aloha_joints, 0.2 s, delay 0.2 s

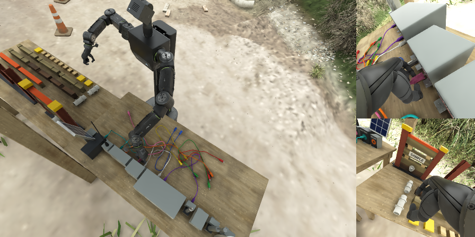R joints 106 106 -114 130 79 -46 27, 387 -350 171, -2 26 -97, 100 8 0, 15, tips 14 20 91, 14 59 92, 6 37 62, -8 34 56, -18 33 50. L joints 79 48 -108 54 65 -63 126, 602 510 35, 29 -10 -95, 17 -97 15, 9, tips 12 -24 89, 15 -54 91, 6 -38 53, -9 -36 47, -18 -35 43. Torso joints 752. Base. Camera 754 872 1182, -43 -31 -85, -69 72 9
[1.371, 0.846, -1.886, 0.936, 1.132, -1.096, 2.202, 0.12, 0.012, -0.024, 0.089, 0.015, -0.054, 0.091, 0.006, -0.038, 0.053, -0.009, -0.036, 0.047, -0.018, -0.035, 0.043, 1.847, 1.847, -1.993, 2.267, 1.381, -0.808, 0.465, 0.19, 0.014, 0.020, 0.091, 0.014, 0.059, 0.092, 0.006, 0.037, 0.062, -0.008, 0.034, 0.056, -0.018, 0.033, 0.050, 0.752, 0.000, 0.000, 0.000]

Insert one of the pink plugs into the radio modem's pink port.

[1.419, 0.906, -1.952, 1.066, 1.122, -1.106, 2.275, 0.15, 0.013, -0.023, 0.090, 0.015, -0.057, 0.091, 0.006, -0.036, 0.058, -0.009, -0.035, 0.051, -0.018, -0.033, 0.046, 1.850, 1.848, -1.987, 2.269, 1.387, -0.815, 0.464, 0.19, 0.014, 0.020, 0.091, 0.014, 0.059, 0.091, 0.006, 0.037, 0.062, -0.008, 0.034, 0.055, -0.017, 0.033, 0.050, 0.750, 0.000, 0.000, 0.000]
